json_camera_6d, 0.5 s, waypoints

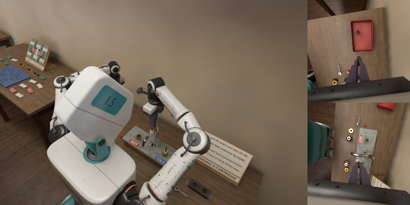R -6 120 983, -7 76 65, 57 -50 65, 7. L -260 -17 1298, -7 76 65, 58 -50 65, 7. Base. Camera 1886, 7 -76 -65
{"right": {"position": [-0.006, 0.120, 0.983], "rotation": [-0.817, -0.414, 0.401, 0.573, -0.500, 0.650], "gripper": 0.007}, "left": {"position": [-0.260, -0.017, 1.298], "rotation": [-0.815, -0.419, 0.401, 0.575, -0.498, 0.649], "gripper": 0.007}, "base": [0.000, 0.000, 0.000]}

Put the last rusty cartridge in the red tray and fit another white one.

{"right": {"position": [-0.073, 0.116, 1.076], "rotation": [-0.818, -0.417, 0.397, 0.571, -0.504, 0.648], "gripper": 0.000}, "left": {"position": [-0.306, -0.032, 1.361], "rotation": [-0.816, -0.422, 0.395, 0.574, -0.502, 0.647], "gripper": 0.000}, "base": [0.001, 0.000, 0.000]}
